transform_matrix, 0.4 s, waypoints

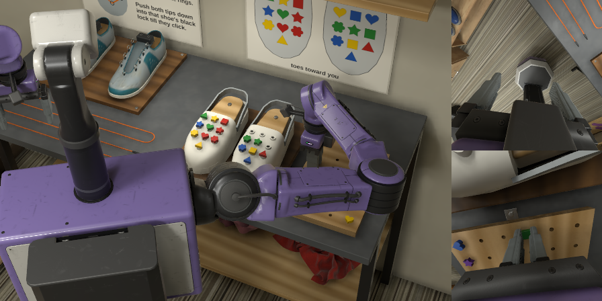R 400 -500 17, 0 0 -100, 83 -56 0, 15. L 439 176 246, 0 0 -100, 0 -100 0, 94. Base. Camera -782 -146 1263, 71 -8 -70, -15 -99 -4
right matrix: 0.562 0.827 -0.003 0.400 0.827 -0.562 0.000 -0.500 -0.002 -0.003 -1.000 0.017; gripper: 0.015
left matrix: 1.000 0.001 0.000 0.439 0.001 -1.000 0.000 0.176 0.000 0.000 -1.000 0.246; gripper: 0.094
base: 0.000 0.000 0.000

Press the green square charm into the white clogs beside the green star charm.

right matrix: 0.562 0.827 -0.002 0.400 0.827 -0.562 0.001 -0.500 -0.001 -0.002 -1.000 0.040; gripper: 0.000
